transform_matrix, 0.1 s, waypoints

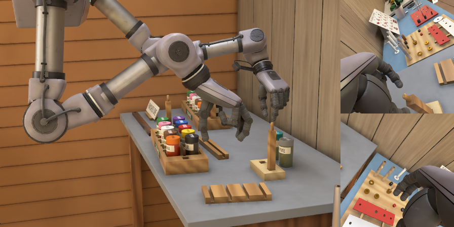R 385 -300 269, 0 0 -100, 100 0 0, 63, tips 14 8 124, 24 85 125, 5 85 126, -11 40 66, -27 38 59. L 618 108 205, 0 -3 -100, -37 93 -3, 21, tips 15 -21 124, 23 -72 125, 5 -43 74, -11 -40 66, -27 -38 59. Base. Camera 174 -1361 588, 8 97 -24, 100 -9 -3
right matrix: 0.002 1.000 0.000 0.385 1.000 -0.002 0.002 -0.300 0.002 0.000 -1.000 0.269; gripper: 0.063; thumb: 0.014 0.008 0.124; index: 0.024 0.085 0.125; middle: 0.005 0.085 0.126; ring: -0.011 0.040 0.066; little: -0.027 0.038 0.059
left matrix: -0.928 -0.372 0.003 0.618 -0.372 0.928 -0.030 0.108 0.008 -0.029 -1.000 0.205; gripper: 0.021; thumb: 0.015 -0.021 0.124; index: 0.023 -0.072 0.125; middle: 0.005 -0.043 0.074; ring: -0.011 -0.040 0.066; little: -0.027 -0.038 0.059
base: 0.000 0.000 0.000

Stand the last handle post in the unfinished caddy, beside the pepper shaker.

right matrix: -0.011 1.000 0.000 0.385 1.000 0.011 0.004 -0.300 0.004 0.000 -1.000 0.269; thumb: 0.015 0.008 0.124; ring: -0.012 0.040 0.066
left matrix: -0.926 -0.378 0.010 0.624 -0.378 0.925 -0.028 0.100 0.001 -0.029 -1.000 0.181; middle: 0.005 -0.044 0.073; ring: -0.012 -0.040 0.066
